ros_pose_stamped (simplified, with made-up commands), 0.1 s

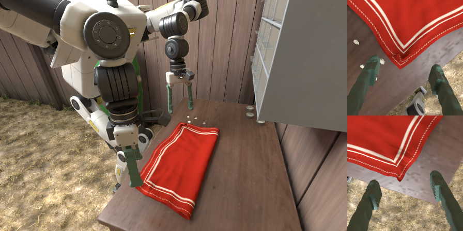R 552 -449 95, 1 0 -100, 62 -79 0, 80. L 517 -87 96, 10 -10 -99, -71 -71 0, 80. Camera 812 -693 463, -41 75 -51, 89 46 -3
right_pose: {position: {x: 0.5522, y: -0.4491, z: 0.0955}, orientation: {x: 0.946, y: 0.326, z: 0.004, w: 0.001}}
right_gripper: {position: 0.0797}
left_pose: {position: {x: 0.5166, y: -0.0865, z: 0.0962}, orientation: {x: 0.922, y: -0.381, z: 0.068, w: 0.028}}
left_gripper: {position: 0.0803}

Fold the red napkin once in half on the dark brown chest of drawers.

right_pose: {position: {x: 0.5532, y: -0.4500, z: 0.1059}, orientation: {x: 0.946, y: 0.325, z: 0.001, w: 0.001}}
left_pose: {position: {x: 0.5176, y: -0.0861, z: 0.1066}, orientation: {x: 0.922, y: -0.382, z: 0.065, w: 0.028}}
